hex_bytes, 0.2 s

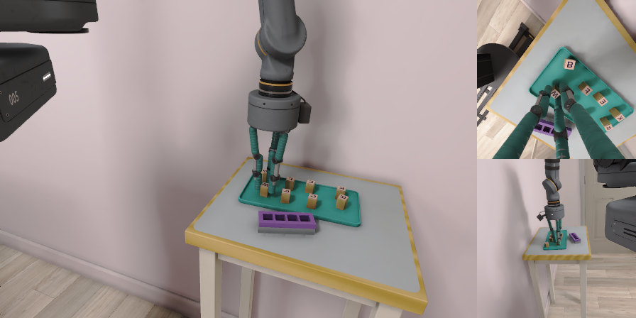R 74 330 572, 0 100 0, 44 0 90, 21. Base. Camera 361, 2 43 90, 100 -4 0

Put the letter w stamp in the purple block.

7FE802759800800800E79800800800
